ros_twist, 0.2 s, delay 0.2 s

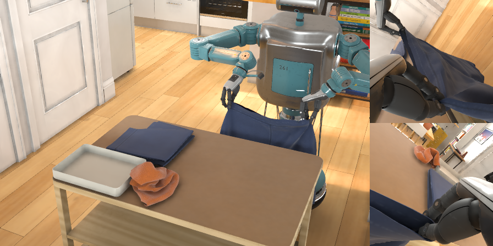R 563 -181 912, 19 -7 -98, 93 -32 20, 0, tips 14 39 125, 25 48 125, 4 49 126. L 558 168 915, 25 0 -97, 2 100 1, 0, tips 16 -37 126, 23 -51 126, 5 -50 127. Base. Camera 2348 441 1829, -80 -37 -47, -42 91 0

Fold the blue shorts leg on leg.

right_twist: {linear: {x: 0.021, y: 0.004, z: -0.082}, angular: {x: 0.01, y: 0.12, z: -0.03}}
right_gripper: {position: 0.000}
right_thumb: {thumb_x: 0.000, thumb_y: 0.000, thumb_z: 0.000}
right_index: {index_x: 0.000, index_y: 0.000, index_z: 0.000}
right_middle: {middle_x: 0.000, middle_y: 0.000, middle_z: 0.000}
left_twist: {linear: {x: 0.026, y: 0.008, z: -0.084}, angular: {x: -0.02, y: 0.03, z: 0.03}}
left_gripper: {position: 0.000}
left_thumb: {thumb_x: 0.000, thumb_y: 0.000, thumb_z: 0.000}
left_index: {index_x: 0.000, index_y: 0.000, index_z: 0.000}
left_middle: {middle_x: 0.000, middle_y: 0.000, middle_z: 0.000}
cmd_vel: {linear: {x: 0.000, y: 0.000}, angular: {z: 0.00}}
